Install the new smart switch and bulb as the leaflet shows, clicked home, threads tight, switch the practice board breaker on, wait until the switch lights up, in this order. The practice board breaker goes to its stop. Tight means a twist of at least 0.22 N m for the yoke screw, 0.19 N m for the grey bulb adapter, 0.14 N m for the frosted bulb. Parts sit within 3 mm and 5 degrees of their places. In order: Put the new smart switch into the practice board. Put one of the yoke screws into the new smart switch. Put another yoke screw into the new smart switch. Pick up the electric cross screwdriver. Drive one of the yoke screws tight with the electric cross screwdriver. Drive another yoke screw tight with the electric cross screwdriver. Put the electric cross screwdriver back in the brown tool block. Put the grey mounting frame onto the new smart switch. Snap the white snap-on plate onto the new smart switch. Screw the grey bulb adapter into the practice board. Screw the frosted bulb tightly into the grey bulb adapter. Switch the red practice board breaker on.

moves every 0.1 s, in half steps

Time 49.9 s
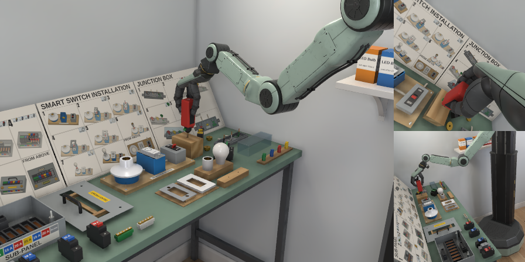C521 R490637661499600500427500569036t520528648i531583650m508583649r487548577e558597571

Rt505543484i498476493m499479492r500500496
hold
R500492500r500500497
R500462500t505544483r500501497
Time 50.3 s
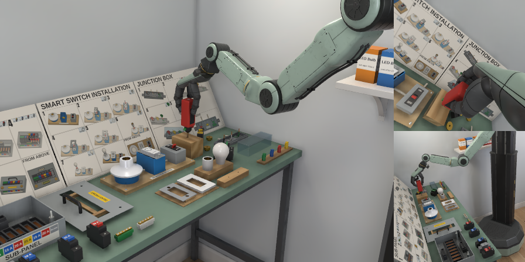C521 R490636661499600499427500569035t520528649i532582650m508583649r487548573e558597571

R500428500
R500406500r500501497
R498406495
R486422472r500501497
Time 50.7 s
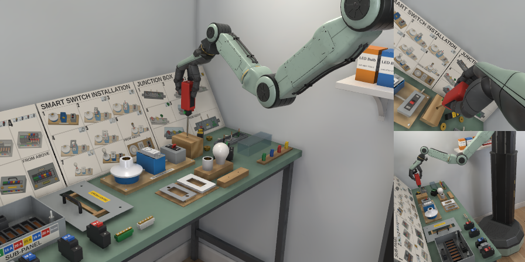C521 R490617660499600500427499569035t519528648i532582650m508583650r487550570e557593574

R472446444
R458470412499502497500
R447488390t506544483r500501499
R442498381
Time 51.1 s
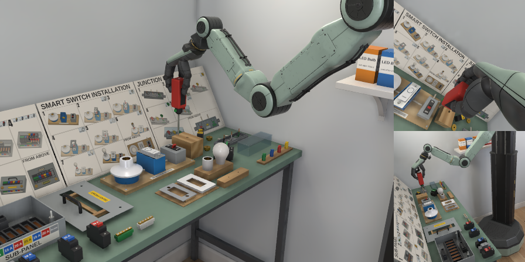C521 R480612640500600500428500569035t519528649i532582650m508583650r487551568e552597566

R443498384500502500500
R444498387
R446500389
R456506409498500499500
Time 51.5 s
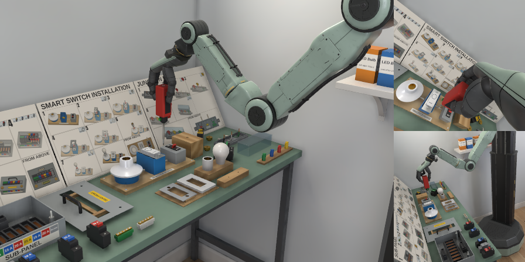C521 R468612616499600501429499570035t520528649i532582650m508583650r487551568e547603552

R471514437
R487510470
R497502492
hold
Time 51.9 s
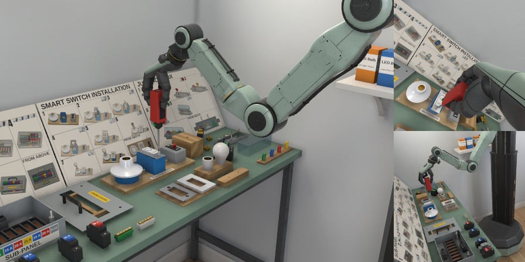C521 R465614610500600500429500570035t520528649i532582650m508583650r487551568e546605548

hold
R500508500498500499500
R500518500
R502520501498502499500
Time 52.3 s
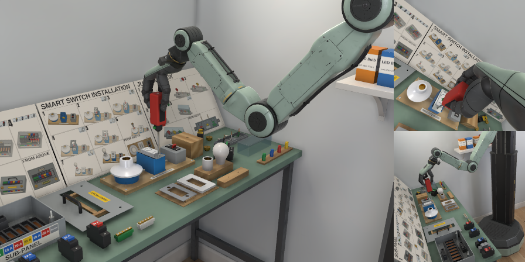C521 R465617610500600499429501570035t520528649i532582650m508583650r487551568e546606548

R502518501
R500516500
R501520498
R501522498
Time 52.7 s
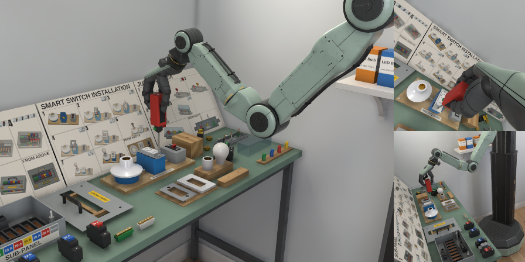C521 R465618611499600499429500571035t520528648i532582650m508583649r487551568e547606547

Rt507543483i496476492m499479491
hold
hold
hold
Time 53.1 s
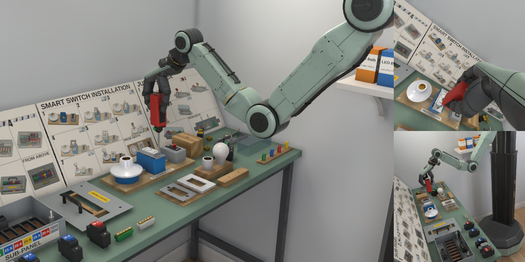C521 R465618611499600499429500571035t521528648i530582650m508582649r487551568e547606547

hold
R500520500
R500520500
hold
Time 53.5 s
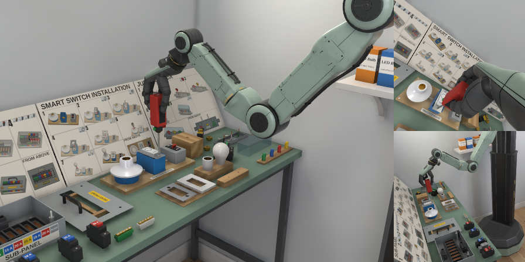C521 R465618611499600499429500571035t521528648i530582650m508582649r487551568e547606547

hold
R500520500
hold
hold
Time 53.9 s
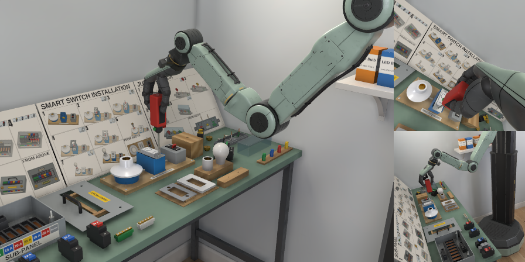C521 R465618611500600499429500571035t521528648i530582650m508582649r487551568e547606547

hold
hold
R501520498
hold
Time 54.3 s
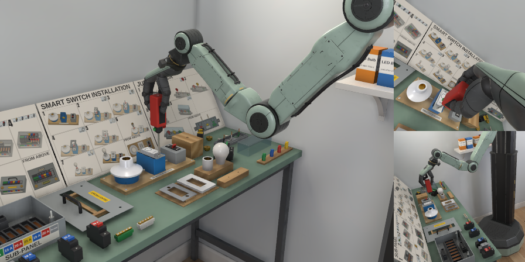C521 R465619611500600499429500571035t521528648i530582650m508582649r487551568e547606547

Rt504543483m499480492
hold
hold
hold
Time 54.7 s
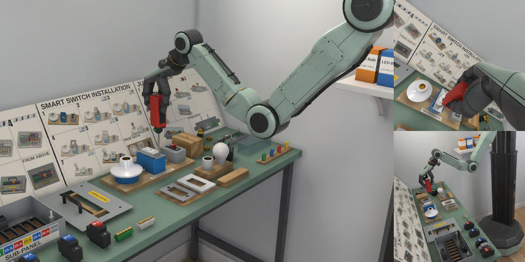C521 R465619611500600499429500571035t520528648i530582650m508583649r487551568e547606547

hold
hold
R500516500
hold
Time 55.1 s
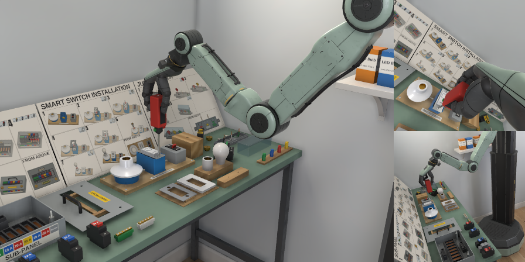C521 R465619610500600499429500570035t517528648i531581650m509583649r487551568e547606547

hold
Rt510543484i497478493m498478492
R502516501t514544483m498477491
hold
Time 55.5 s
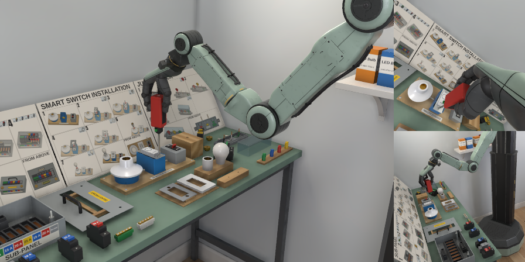C521 R465619610499600499428500569034t508529647i531578649m509585649r487551568e547606547

Rt521544484i497482494m497475491
Rt522544484
Rt523544483
R504514502
R504502502t525545483
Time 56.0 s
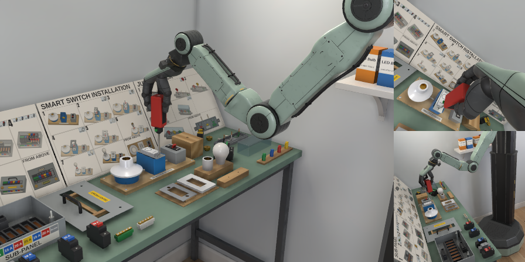C521 R465619610499600499427500569034t509529647i531579649m509585649r487551568e547606547

R504490502499504497500
R504486502498492499500t526545482i497481493m498474490
R504482502500480500500
R502482501502474501500
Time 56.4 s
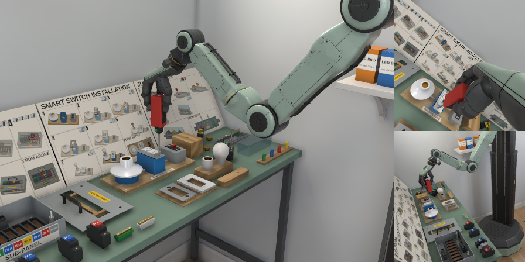C521 R465619611500600498421501561035t514528648i531580650m508584650r487551568e548606549

R501482498502472501500
R501482498500472500500t520546481i497479493m498477490
R502484496500472500500t506545483m499480492
R502484496500470500500
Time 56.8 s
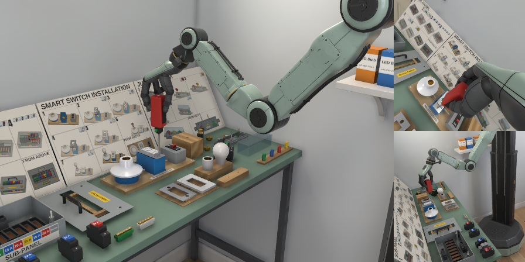C521 R465619611501600499408501539035t523527649i530582650m507581649r487551568e549604553

R502484496499472502500
R505496498500484500500
hold
hold
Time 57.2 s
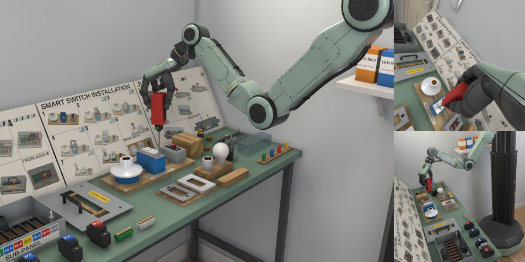C521 R466616610500600500403500526035t521527649i529582650m507581649r487551568e548603555

hold
hold
hold
R501498498
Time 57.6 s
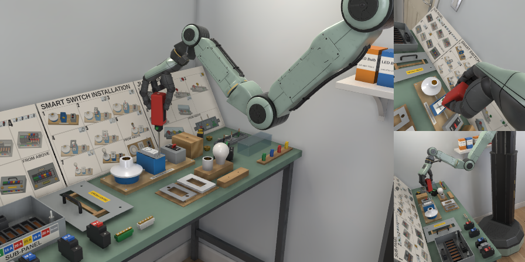C521 R465617610501600499404501527035t521527649i529582650m507581649r487551568e548603555

R501498498
hold
R503498499
hold
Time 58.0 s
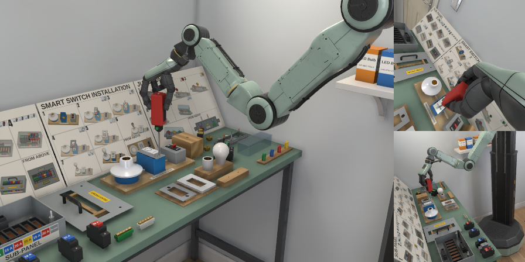C521 R466617610501600499404501527035t521527649i529582650m507581649r487551568e548603555

hold
R497480501498502499500
R491464507500508500500t505545483
R470470524500526500500
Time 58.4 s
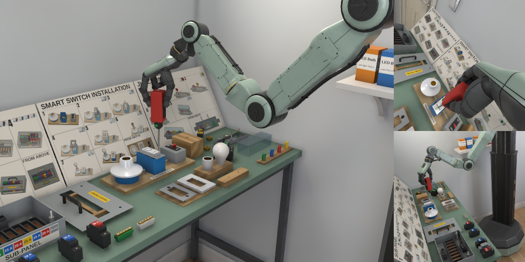C521 R465613611501600499404501529035t521527649i529582650m507581649r487551568e547601556

R453488538500544500500
R443496547500552500500
R441500546502552501500
R455506537502542501500
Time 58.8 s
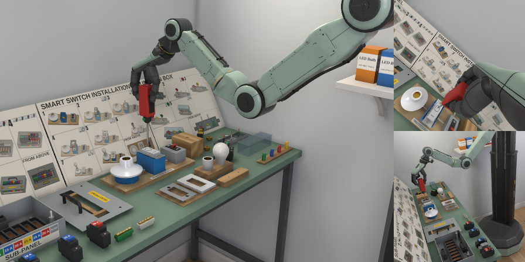C521 R453612621501600498421502561035t521527649i529582650m507581649r487551568e538594557

R473512523502526501500
R486510512502514501500
hold
hold
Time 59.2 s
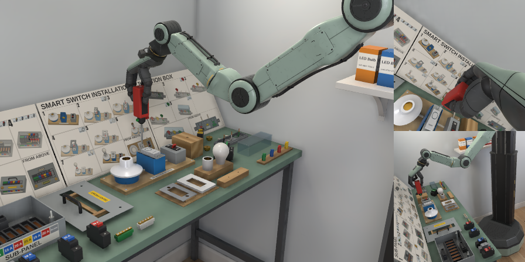C521 R449615624500600498429502571035t521527649i529582650m507581649r487551568e535591557

hold
R503498499502500501500
hold
R502500501
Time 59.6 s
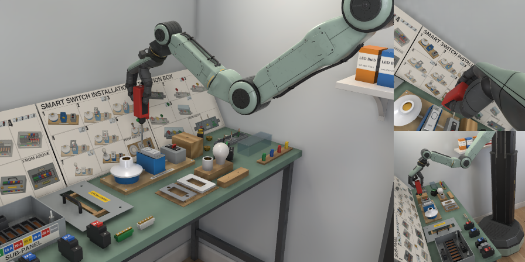C521 R449615624500600499429501571035t521527649i529582650m507581649r487551568e535592557

R503502503
R503504503
hold
R500500500
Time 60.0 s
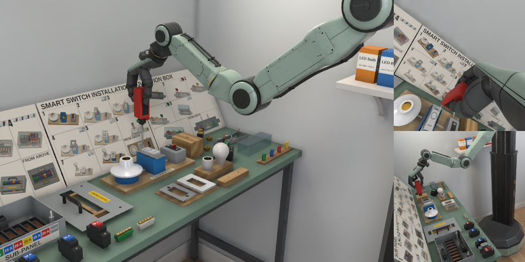C521 R450616624500600499429501571035t521527649i529582650m507581649r487551568e536592557

R501504498
R501512498
R500518500
R500516500
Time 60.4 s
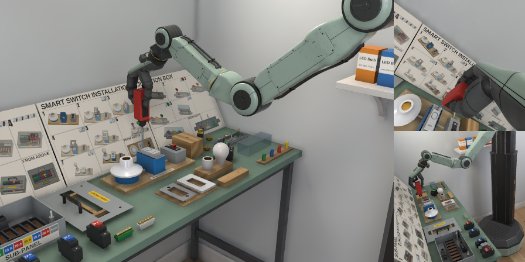C521 R450618624500600499429500571035t521527649i529582650m507581649r487551568e536593557

R503518499
R503520499
R500520500
hold
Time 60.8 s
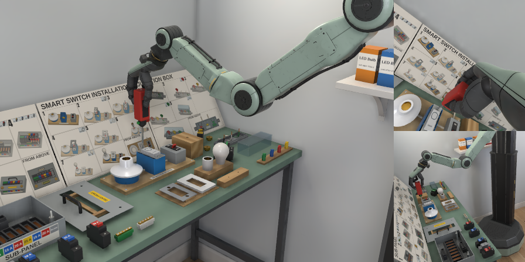C521 R450618624499600499429500571035t521527649i529582650m507581649r487551568e536593556

Rt506545483m500481492
hold
hold
hold
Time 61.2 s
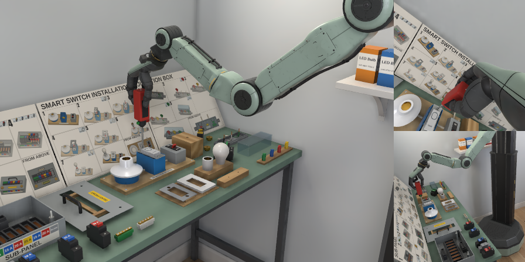C521 R450618624499600499429500571035t523527649i529582650m507581649r487551568e536593556

hold
hold
hold
hold
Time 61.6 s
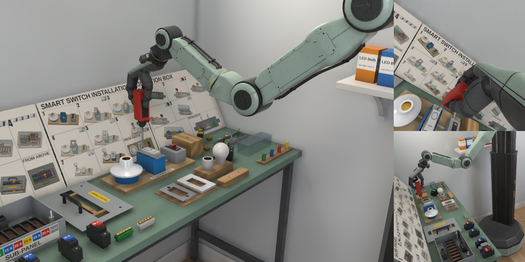C521 R450618624499600499429500571035t523527649i529582650m508581649r487551568e536593556

R501518498
hold
R502518501
R502518501
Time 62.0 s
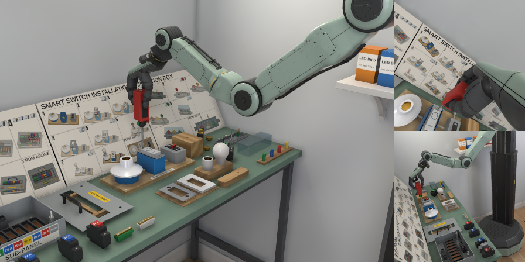C521 R450618624499600499429500571035t523527649i529582650m508581649r487551568e536593556

hold
hold
R501518498
hold
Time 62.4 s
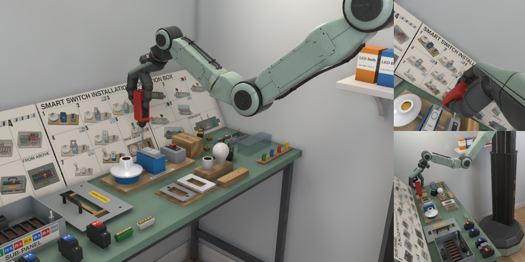C521 R450619625499600499429500571035t523527649i529582650m508581649r487551568e536593556

hold
R500518500
hold
hold
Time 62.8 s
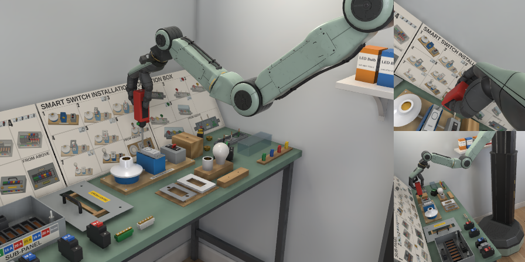C521 R450619624499600499429500571035t523527649i529582650m508581649r487551568e536593556

hold
hold
hold
hold
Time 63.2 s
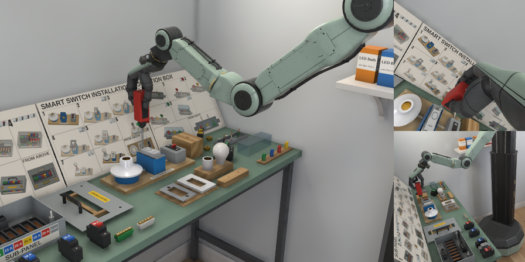C521 R450619624499600499429500571035t523527649i529582650m508581649r487551568e536593556

hold
hold
hold
R502516501
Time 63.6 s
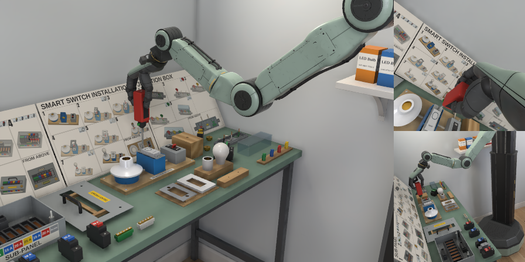C521 R449619624499600499428500570035t514528648i530580650m509584650r487551568e536593556

Rt515544483i498480493m498476490
hold
Rt518544483m498475490
R504516502
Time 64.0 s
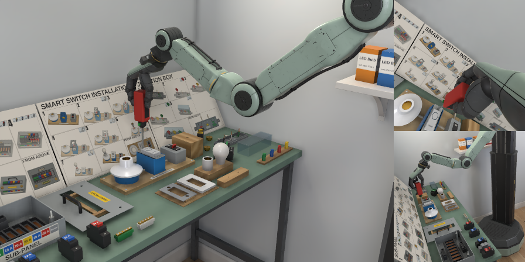C521 R449619624499600499428500569035t513528648i531579649m509584650r487551568e536593556

Rt519544483
R502514501
R502502501t520545482
R502490501499502497500t521545482
R502484501500490500500
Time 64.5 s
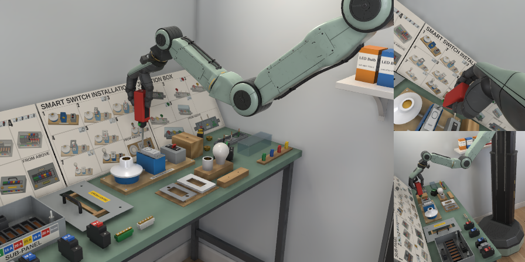C521 R450619624501600499426501567035t515528648i532580649m509584650r487551568e536593557

R503482499500478500500t522545482m497475490
R503482499500474500500
R501482498501474503500
R502482496501472503500i497478493m499478491
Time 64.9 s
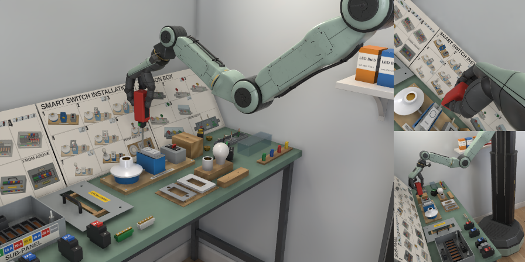C521 R450619625500600499413501549035t524527649i531581650m507581649r487551568e538592560

R502482496500474500500
R502482496500486500500t500545483m500482492
hold
hold
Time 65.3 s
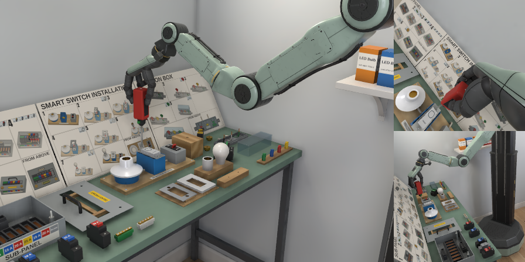C521 R450616624500600500408500540035t524527649i531582650m507581649r487551568e538590562

R503500497
hold
R500502500t503545483m500480492
R509484493502508501500
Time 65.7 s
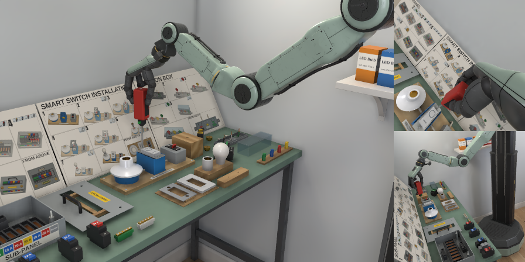C521 R450616624501600499409501541035t523527649i531582650m508581650r487551568e538590562

R521470483505516504500t504545482
R533476469508526508500
R543492460509536508500
R548500455511544509500t505544483m499480491
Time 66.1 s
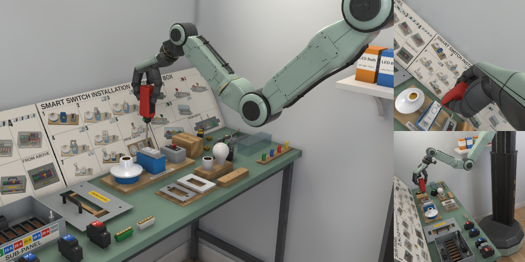C521 R457612618495600507421492560035t523527649i531582650m508581650r487551568e543600554

R555502450512550512500
R564502443513556516500
R573504438511560520500
R575504437510562522500t505545482
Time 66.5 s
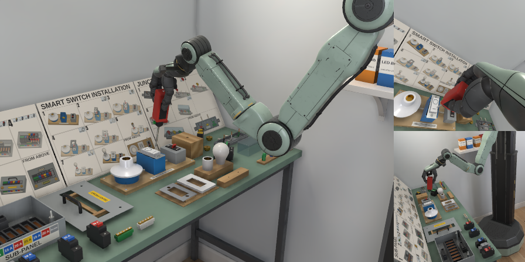C521 R471613606486597519455476586035t525527649i531582650m508581649r487551568e554614536

R573506438509562524500
R570508439509562526500
R569510441508560527500
R570512443504556530500
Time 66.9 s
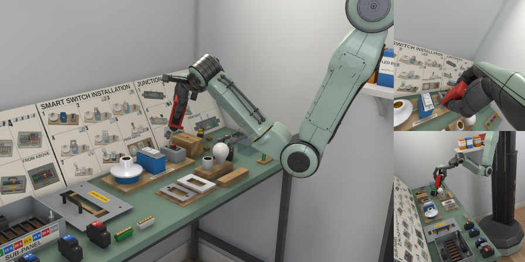C521 R486614593477591534504466594035t526527649i531582650m508580649r487551568e567622520

R570514443504554532500
R570516443503554534500
R564532443504546530500
R557550444506532527500
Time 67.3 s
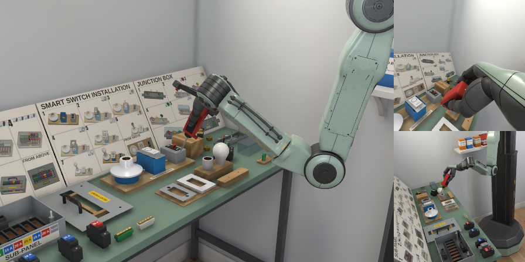C521 R500620581469583547545469584035t526527649i531582650m508580649r487551568e579625512

R546564450511518520500
R537570455512508514500
R531574459513502510500t505545482
R530574461514500508500
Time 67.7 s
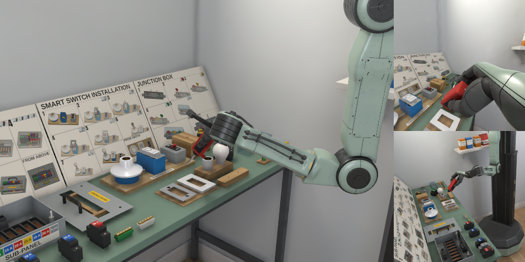C521 R508635571463573557553466578035t527527649i531582650m508580649r487551568e597627508

R527568464512500507500
R522558468510500507500
R515536480
R506512492
